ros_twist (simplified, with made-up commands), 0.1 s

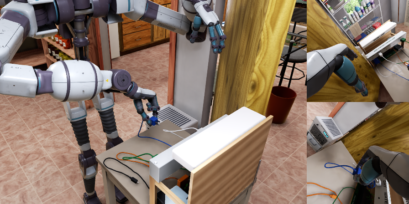R 483 72 196, 41 10 -91, -22 98 0, 11, tips 21 36 153, 24 78 155, 9 56 79. L 499 335 481, 0 0 -100, -100 0 0, 119, tips 21 13 152, 30 -130 154, 6 -130 154. Camera 1244 -489 873, -68 51 -53, 60 80 0

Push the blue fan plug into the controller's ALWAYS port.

right_twist: {linear: {x: 0.197, y: -0.123, z: 0.033}, angular: {x: -0.04, y: -0.01, z: -0.33}}
right_gripper: {position: 0.000}
right_thumb: {thumb_x: 0.000, thumb_y: 0.000, thumb_z: 0.000}
right_index: {index_x: 0.000, index_y: 0.000, index_z: 0.000}
right_middle: {middle_x: 0.000, middle_y: 0.000, middle_z: 0.000}
left_twist: {linear: {x: 0.000, y: 0.001, z: 0.000}, angular: {x: 0.00, y: 0.00, z: 0.00}}
left_gripper: {position: 0.119}
left_thumb: {thumb_x: 0.000, thumb_y: 0.000, thumb_z: 0.000}
left_index: {index_x: 0.000, index_y: 0.000, index_z: 0.000}
left_middle: {middle_x: 0.000, middle_y: 0.000, middle_z: 0.000}
